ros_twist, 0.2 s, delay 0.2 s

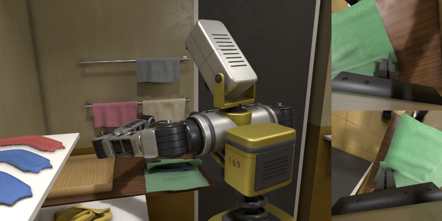R 401 -83 65, 0 0 -100, -37 93 0, 3. L 479 137 64, 0 0 -100, 80 60 0, 2. Base. Camera -528 501 571, 89 -41 -23, -42 -91 -3

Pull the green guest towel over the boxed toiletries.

right_twist: {linear: {x: -0.004, y: 0.001, z: -0.045}, angular: {x: 0.01, y: 0.00, z: 0.14}}
right_gripper: {position: 0.003}
left_twist: {linear: {x: -0.007, y: 0.001, z: -0.041}, angular: {x: -0.01, y: 0.01, z: -0.13}}
left_gripper: {position: 0.003}
cmd_vel: {linear: {x: 0.000, y: 0.000}, angular: {z: 0.00}}
